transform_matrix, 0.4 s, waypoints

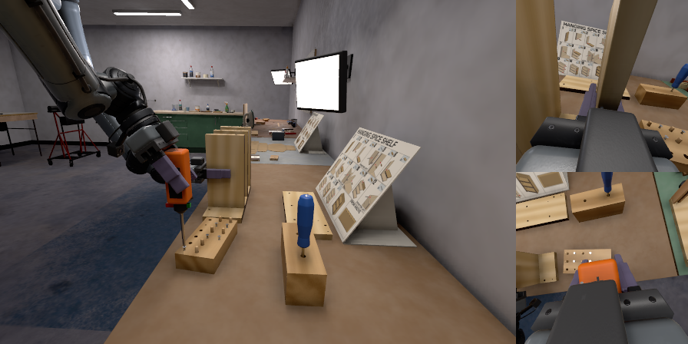R 345 -207 1063, 54 -21 -81, -35 -94 0, 46. L 485 47 997, 93 -37 1, -37 -93 0, 22. Base. Camera 333 -717 1227, 30 91 -28, 95 -31 2
right matrix: 0.762 -0.354 0.542 0.345 -0.287 -0.935 -0.206 -0.207 0.580 0.001 -0.814 1.063; gripper: 0.046
left matrix: -0.012 -0.373 0.928 0.485 0.000 -0.928 -0.373 0.047 1.000 -0.004 0.011 0.997; gripper: 0.022
base: 0.000 0.000 0.000

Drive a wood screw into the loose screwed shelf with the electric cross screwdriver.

right matrix: 0.762 -0.356 0.542 0.347 -0.289 -0.935 -0.207 -0.209 0.580 0.001 -0.815 1.090; gripper: 0.036
left matrix: -0.021 -0.372 0.928 0.485 -0.004 -0.928 -0.372 0.047 1.000 -0.011 0.018 0.997; gripper: 0.000
